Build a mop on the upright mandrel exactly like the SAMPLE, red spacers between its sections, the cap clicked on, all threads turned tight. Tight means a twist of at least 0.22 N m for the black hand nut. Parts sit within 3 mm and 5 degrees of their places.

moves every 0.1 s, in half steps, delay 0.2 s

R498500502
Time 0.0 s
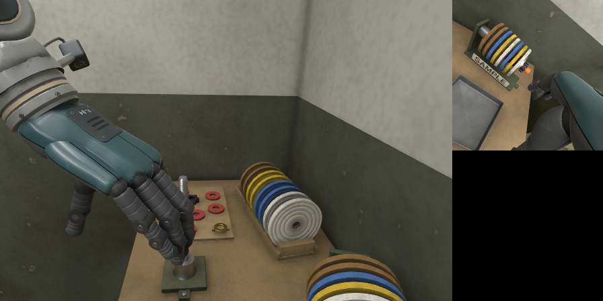C521 R477548313499600500599501489096t515488623i521606624m504606625r487607622l472604602e422523241

hold
Ri501500500r500489501l500498501
R498498504i502500500m501500500r500458494l502476507
Ri502500500m502500500r502437467l506446496
Rm502500500r503451448l507440468
Rl505463455
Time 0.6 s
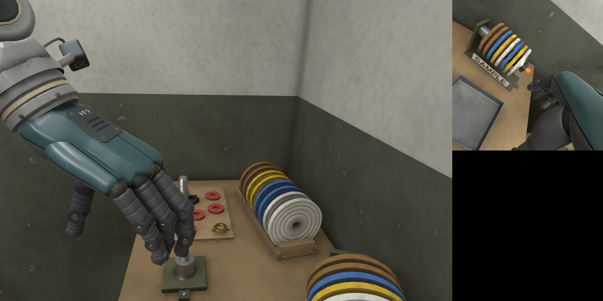C521 R477548313499600500599501489096t515488623i523605624m505606625r487575619l473588608e422523241

Rl501490466
Rl500500486
Rr500500498l500502495
R498494502r500501496l500501497
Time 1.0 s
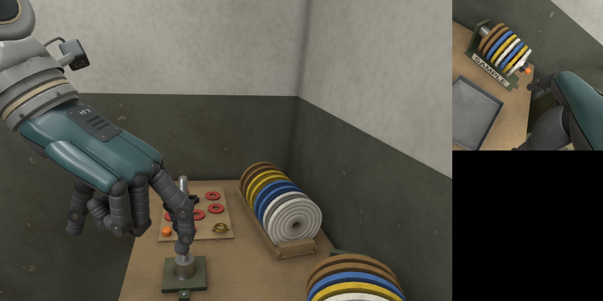C521 R477548313499600500599501489096t515488623i523606624m506606625r490540571l479538564e422523241

R498482502e498484498
R498464502r500500498e498466498
R498450504r500500499e500454500
R498444504e500450500
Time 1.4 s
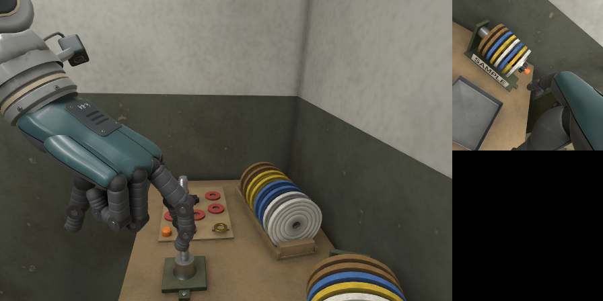C521 R477546313499600500599501489096t515488623i523606624m506606625r490540567l478539560e422522241

R498446504e500454500
R498460502e500462500
R498462502e498462498
R498460502e498460498
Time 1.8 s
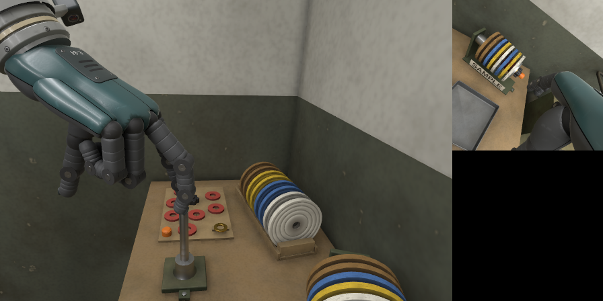C521 R477535313500600500599501489096t515488623i523606624m506606625r490540566l478539560e422512241

R498458502e498462498
R498466502e500470498
R498478502e498474498
hold
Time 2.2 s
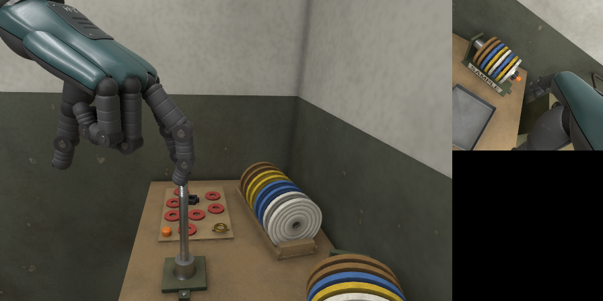C521 R477528313499600500599501489096t515488623i523606624m506606625r490540566l478539560e422504241

hold
hold
hold
hold
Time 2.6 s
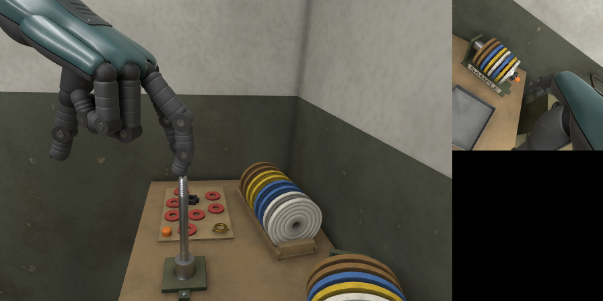C521 R477526313499600500599501489096t515488623i523606624m506606625r490540566l478539560e422501241

R498498504 B501500501
B504504508
B509509520
B516517535
B522523548
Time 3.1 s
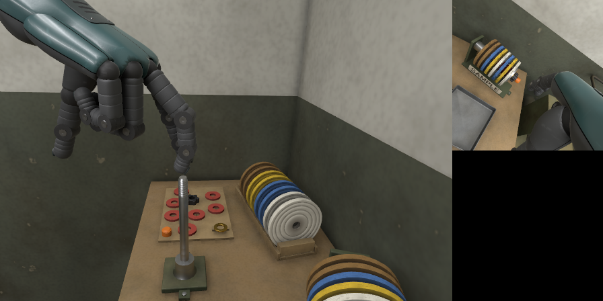C521 R477526314500600500599500490096t515488623i523606624m506606625r490540566l478539560e423501242

B528529560
B532534569
B535537575
B536539579
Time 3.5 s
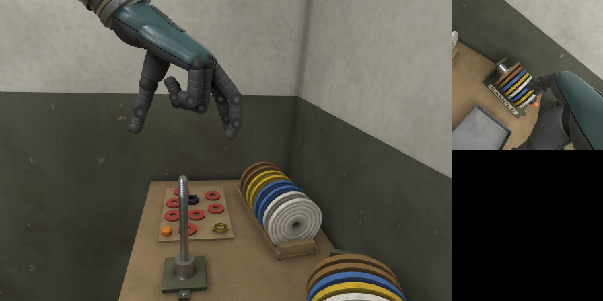C521 R490526343499600500600501505096t515488623i523606624m506606625r490540566l478539560e443501260

B536540581
B535540581
B534538577
B531535571
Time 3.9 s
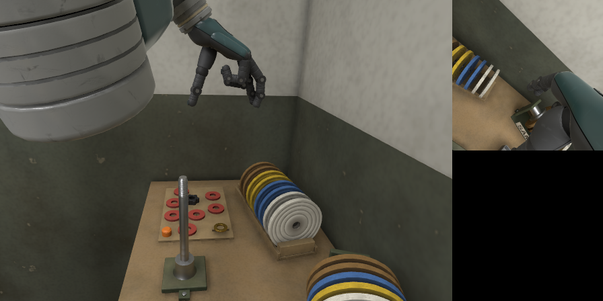C521 R502526389499600500596501526096t515488623i523606624m506606625r490540566l478539560e474501297

B528530562
B523525552
B518518540
B512512526
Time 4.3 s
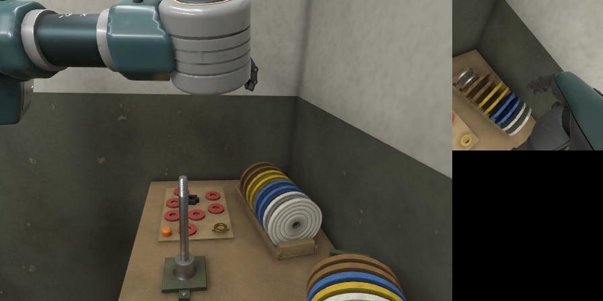C521 R502526430499600500590501545096t515488623i523606624m506606625r490540566l478539560e493500336

B506505512
hold
hold
hold
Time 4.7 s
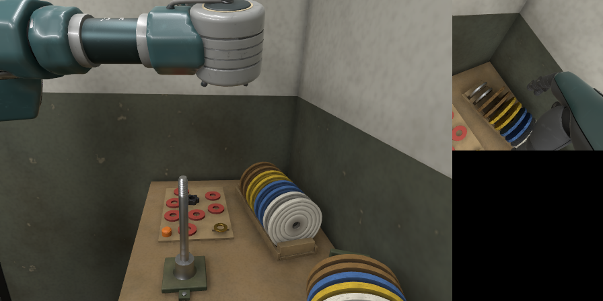C521 R501526444499600500586501550096t515488623i523606624m506606625r490540566l478539560e499500353

hold
hold
hold
hold
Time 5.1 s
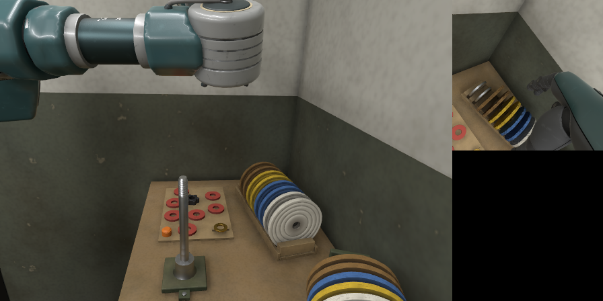C521 R501526443499600500587501550096t515488623i523606624m506606625r490540566l478539560e499501353

hold
R500510508498490504500t500502501i500495501m500498500
R505526520495478510500t500507501i500489501m500492500
R516556539489456517500t500511501i500486501m500488500
